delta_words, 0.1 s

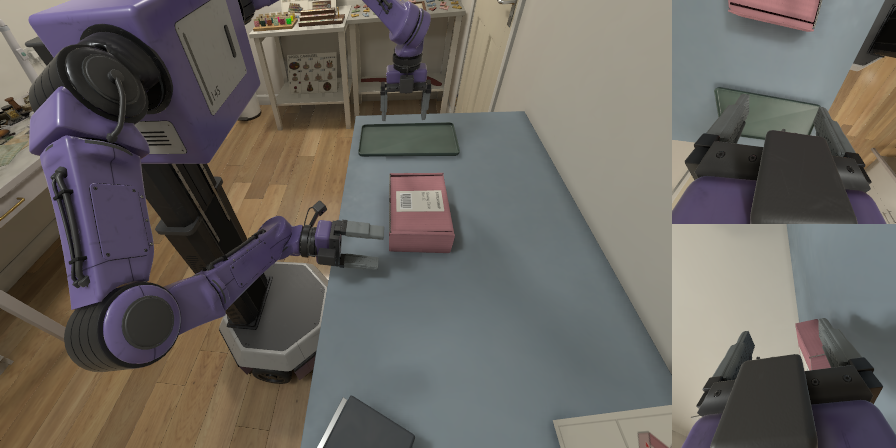R 30 514 399, 98 11 -13, -11 99 2, 94. L 142 431 789, 0 100 0, -99 0 12, 94. Base. Camera 623, -7 73 68, 99 10 0

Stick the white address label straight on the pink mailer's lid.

done
